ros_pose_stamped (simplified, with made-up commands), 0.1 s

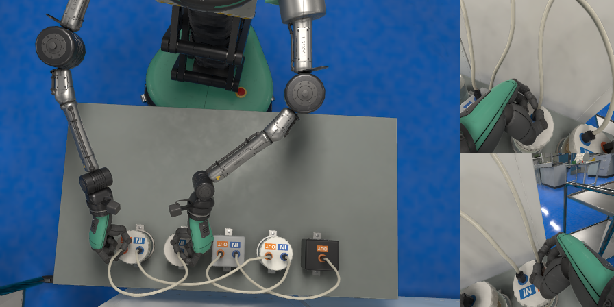R 761 -73 134, 35 64 -68, 89 -46 1, 0, tips 19 39 104, 19 55 106, 6 45 63, -10 43 56, -22 42 51. L 739 67 133, 51 -52 -69, -72 -70 -1, 0, tips 23 -37 106, 19 -55 105, 7 -45 63, -10 -43 56, -22 -41 51. Base. Camera 657 168 1474, -15 -1 -99, -19 98 2
right_pose: {position: {x: 0.7607, y: -0.0726, z: 0.1339}, orientation: {x: -0.784, y: -0.477, z: -0.343, w: 0.200}}
right_gripper: {position: 0.0000}
right_thumb: {thumb_x: 0.0188, thumb_y: 0.0388, thumb_z: 0.1038}
right_index: {index_x: 0.0194, index_y: 0.0547, index_z: 0.1058}
right_middle: {middle_x: 0.0063, middle_y: 0.0448, middle_z: 0.0628}
right_ring: {ring_x: -0.0101, ring_y: 0.0430, ring_z: 0.0558}
right_little: {little_x: -0.0220, little_y: 0.0421, little_z: 0.0508}
left_pose: {position: {x: 0.7386, y: 0.0671, z: 0.1335}, orientation: {x: 0.845, y: -0.359, z: 0.367, w: 0.151}}
left_gripper: {position: 0.0000}
left_thumb: {thumb_x: 0.0228, thumb_y: -0.0373, thumb_z: 0.1060}
left_index: {index_x: 0.0191, index_y: -0.0550, index_z: 0.1047}
left_middle: {middle_x: 0.0065, middle_y: -0.0450, middle_z: 0.0630}
left_ring: {ring_x: -0.0100, ring_y: -0.0432, ring_z: 0.0558}
left_little: {little_x: -0.0218, little_y: -0.0415, little_z: 0.0506}
base: {forward: 0.0000, left: 0.0000, turn_left: 0.000}

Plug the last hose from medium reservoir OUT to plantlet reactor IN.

right_pose: {position: {x: 0.7620, y: -0.0745, z: 0.1185}, orientation: {x: -0.787, y: -0.475, z: -0.337, w: 0.202}}
right_thumb: {thumb_x: 0.0209, thumb_y: 0.0586, thumb_z: 0.0910}
right_index: {index_x: 0.0232, index_y: 0.0345, index_z: 0.0932}
right_middle: {middle_x: 0.0063, middle_y: 0.0445, middle_z: 0.0634}
right_ring: {ring_x: -0.0103, ring_y: 0.0433, ring_z: 0.0556}
right_little: {little_x: -0.0217, little_y: 0.0421, little_z: 0.0508}
left_pose: {position: {x: 0.7396, y: 0.0648, z: 0.1202}, orientation: {x: 0.848, y: -0.358, z: 0.361, w: 0.152}}
left_thumb: {thumb_x: 0.0210, thumb_y: -0.0594, thumb_z: 0.0905}
left_index: {index_x: 0.0231, index_y: -0.0360, index_z: 0.0938}
left_middle: {middle_x: 0.0065, middle_y: -0.0443, middle_z: 0.0627}
left_ring: {ring_x: -0.0102, ring_y: -0.0435, ring_z: 0.0556}
left_little: {little_x: -0.0214, little_y: -0.0415, little_z: 0.0506}
